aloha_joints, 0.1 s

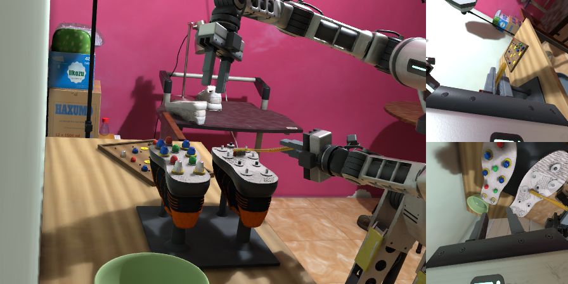R joints 104 16 -94 55 -66 72 -86, 605 -31 1135, 18 43 -88, -79 -47 -39, 40. L joints 57 42 -96 117 -61 -17 -141, 400 -52 993, 43 -90 -8, -20 -1 -98, 8. Torso joints 460. Base. Camera 920 1096 1350, -27 -92 -28, -96 24 12
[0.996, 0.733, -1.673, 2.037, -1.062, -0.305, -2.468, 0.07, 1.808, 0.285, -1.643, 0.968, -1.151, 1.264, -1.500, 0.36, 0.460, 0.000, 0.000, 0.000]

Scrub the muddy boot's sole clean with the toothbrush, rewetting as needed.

[0.998, 0.736, -1.680, 2.044, -1.049, -0.309, -2.471, 0.00, 1.807, 0.282, -1.643, 0.962, -1.150, 1.265, -1.503, 0.36, 0.460, 0.000, 0.000, 0.000]
